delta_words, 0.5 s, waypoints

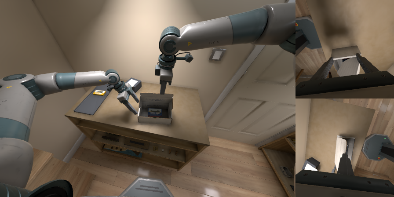R 80 354 407, 2 99 14, -9 14 -99, 0. L -75 521 443, 44 90 -3, 8 0 100, 95. Base. Camera 618, 0 71 71, 100 0 0

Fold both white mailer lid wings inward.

R down 2 near 1 tipaway 0 L down 27 away 1 tipaway 0 B500500500
